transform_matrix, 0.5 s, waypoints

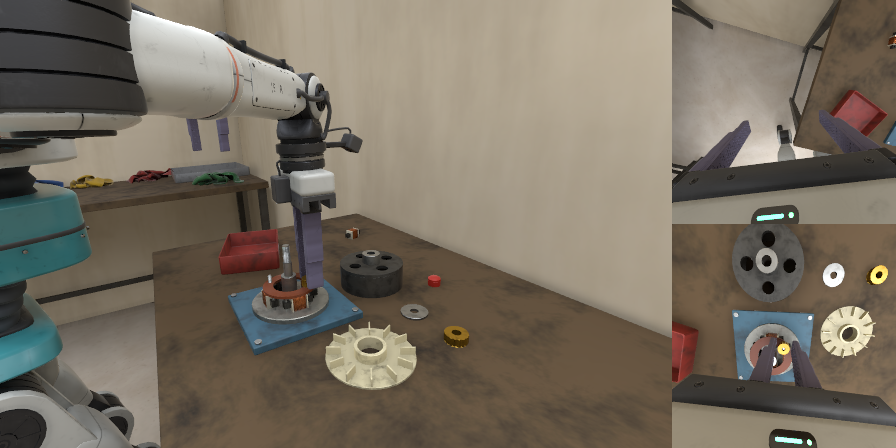R 314 -456 64, 0 0 -100, -49 -87 0, 28. L 500 80 240, 0 0 -100, 0 -100 0, 128. Base. Camera -35 -801 292, 74 61 -29, 63 -78 -5
right matrix: 0.874 -0.486 0.002 0.314 -0.486 -0.874 -0.001 -0.456 0.003 0.000 -1.000 0.064; gripper: 0.028
left matrix: 1.000 0.000 0.000 0.500 0.000 -1.000 -0.001 0.080 0.000 0.001 -1.000 0.240; gripper: 0.128
base: 0.000 0.000 0.000

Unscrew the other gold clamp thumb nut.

right matrix: -0.020 -1.000 -0.002 0.311 -1.000 0.020 -0.002 -0.458 0.002 0.002 -1.000 0.064
left matrix: 1.000 0.000 0.000 0.500 0.000 -1.000 0.000 0.080 0.000 0.000 -1.000 0.240
